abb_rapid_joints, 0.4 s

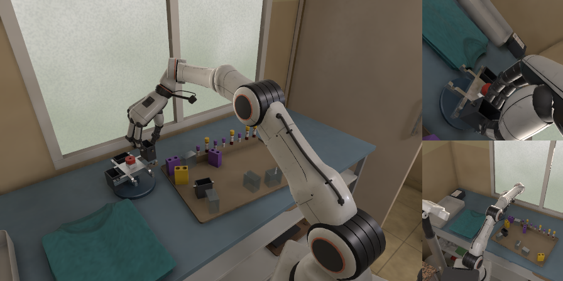R joints 25 48 51 11 97 -138, 758 -168 167, 18 -1 -98, 28 96 4, 30, tips 22 41 177, 33 92 178, 9 92 178, -15 61 79, -31 59 72. Torso joints 512. Base. Camera 121 467 709, 42 -74 -52, -87 -50 1
MoveAbsJ [25.2,48.0,51.1,11.3,96.9,-138.3], vmax, fine, tool0;
g_MoveTo 30.1;
Set_thumb [21.7,40.9,176.8];
Set_index [33.2,92.3,178.2];
Set_middle [9.0,92.2,178.4];
Set_ring [-14.6,60.8,79.2];
Set_little [-31.2,59.2,71.9];
Set_torso [512.2];
Set_base [0.0,0.0,0.0];

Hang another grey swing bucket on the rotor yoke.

MoveAbsJ [25.2,48.2,52.0,11.9,95.8,-138.6], vmax, fine, tool0;
g_MoveTo 15.6;
Set_thumb [23.8,66.4,168.9];
Set_index [31.6,81.2,175.0];
Set_middle [8.8,78.3,173.3];
Set_ring [-14.9,61.3,78.9];
Set_little [-30.6,59.2,71.8];
Set_base [0.1,0.0,0.0];
